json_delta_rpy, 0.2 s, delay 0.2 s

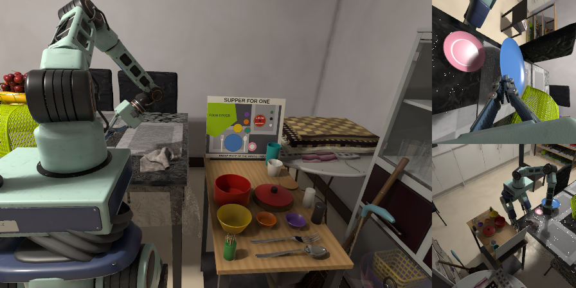R 420 84 845, -38 69 -61, -28 54 79, 2. Base. Camera -494 -247 1248, 91 -12 -41, -10 -99 6

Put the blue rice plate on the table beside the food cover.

{"arm": {"position": {"x": -4.2, "y": 22.2, "z": -14.4}, "rotation": {"roll": 0.1, "pitch": 0.0, "yaw": -6.3}, "grip": 0.00}}
